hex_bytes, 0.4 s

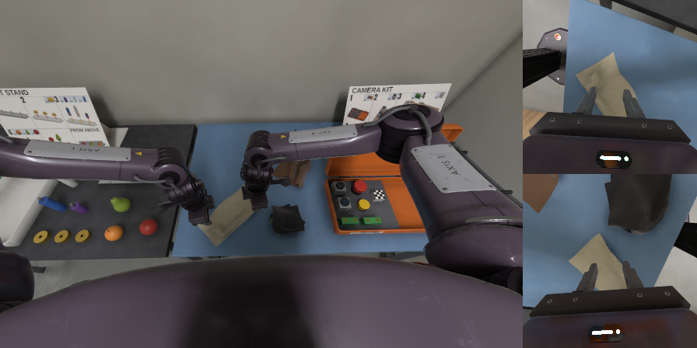R -21 628 266, -7 100 3, 22 4 -97, 46. L -185 629 219, 4 100 3, -22 -2 98, 49. Base. Head -3 58. Camera 726, 0 85 52, 100 0 0

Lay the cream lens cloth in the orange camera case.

7498BC847803790B0A8777B094F85285C760B0B8EB800800800800800
